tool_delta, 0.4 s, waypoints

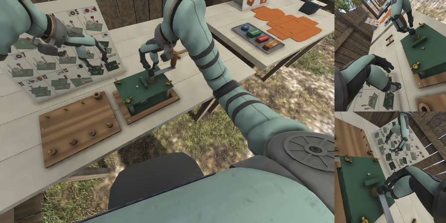R -48 295 336, 0 100 0, -88 0 48, 9, tips 12 28 105, 20 50 106, 5 50 105. L -235 286 339, 0 100 0, -62 0 -78, 39, tips 12 -13 105, 20 -65 106, 5 -65 105. Base. Camera 457, 4 89 46, 100 -5 0

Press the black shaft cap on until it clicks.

R501500512500500500501t500500500i500500499m500500500 L500500500t500500500i500500500m500500500
